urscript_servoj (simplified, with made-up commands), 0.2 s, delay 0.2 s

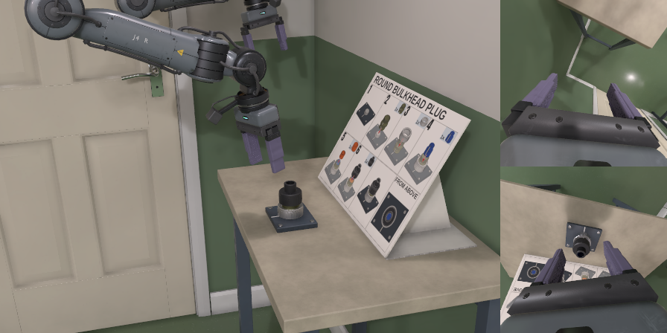R joints -35 -2 7 108 -3 -64 -15, 242 -291 144, 17 -4 -99, -17 98 -7, 72. L joints 7 -7 -5 94 49 -93 48, 484 202 277, 16 -15 -98, -99 -5 -15, 94. Torso joints 786. Base. Camera -233 -1335 584, 36 86 -37, 91 -40 -4
right: servoj([-0.6022, -0.0380, 0.1299, 1.8867, -0.0506, -1.1132, -0.2577])
right: rq_move(59)
left: servoj([0.1277, -0.1146, -0.0862, 1.6394, 0.8600, -1.6185, 0.8428])
left: rq_move(0)
set_torso([0.786])
set_base([0.000, 0.000, 0.0000])

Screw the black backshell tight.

right: servoj([-0.8233, -0.0281, 0.0549, 1.9952, 0.0590, -0.8354, -0.2847])
left: servoj([0.1275, -0.1148, -0.0867, 1.6402, 0.8603, -1.6172, 0.8429])
